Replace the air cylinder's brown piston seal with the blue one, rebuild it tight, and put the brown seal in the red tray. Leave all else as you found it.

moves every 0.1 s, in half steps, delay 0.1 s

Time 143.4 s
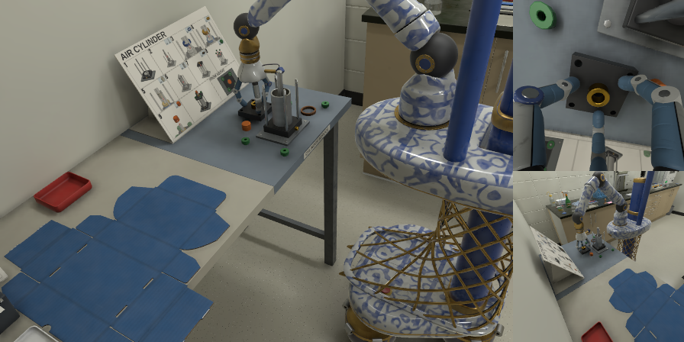C538 R482683567500600500427500432056t500465646i532518646m469518646e548576553

Rt500504500i496498500m503498500
Rt500504500i496498500m503498500
Rt500504500i496498500m503498500
Rt500504500i496498500m503498500
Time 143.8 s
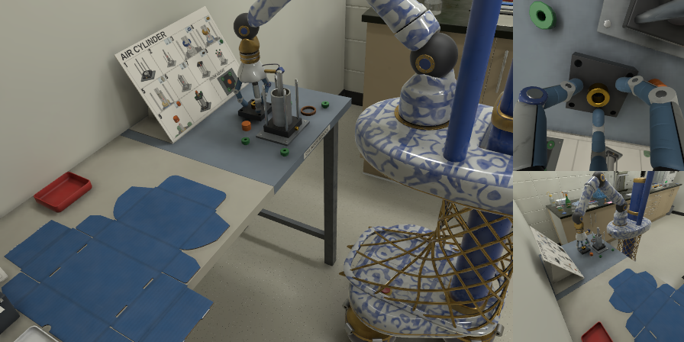C538 R482683567500600500427500432049t500469646i529517646m471516646e548576553

Rt500504500i496498500m503498500
Rt500504500i496498500m503498500
Rt500504501m503498501
Rt500504501i496498501m503499501
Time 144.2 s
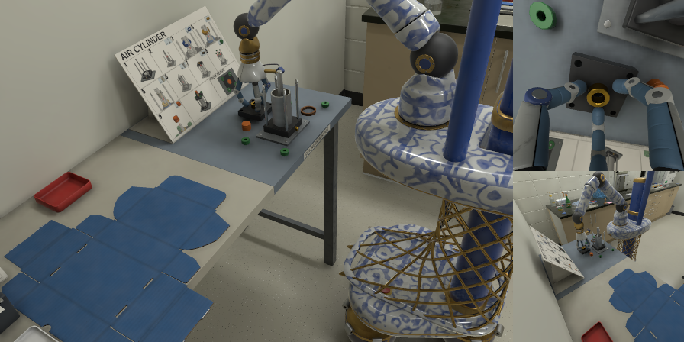C538 R482683567500600500427500432039t500475646i525514646m475514646e548576553

Rt500504500m503498500
Rt500506500i496498500m504498500
Rt500506500i495497500m504497500
Rt500501500m504498500
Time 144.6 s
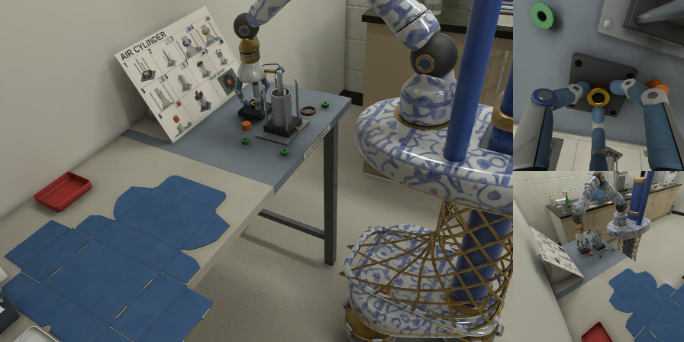C538 R482683567500600500427500432031t500479647i521513647m478513646e548576553

Rt500499499i495497500m504498500
Ri500499499m504498500
Rm504498500
Rt500505498i495498498m504498498
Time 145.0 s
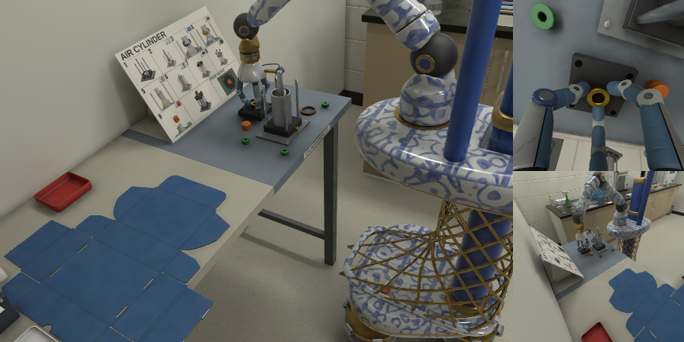C538 R482683567500600500427500432027t500478647i519510647m482510647e548576553

Rt500510496i487494495m509495495
Rt500515494i482491491m514492492
Ri483490491m514491492
Ri484490492
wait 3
R500500500
R500490500
R501476498
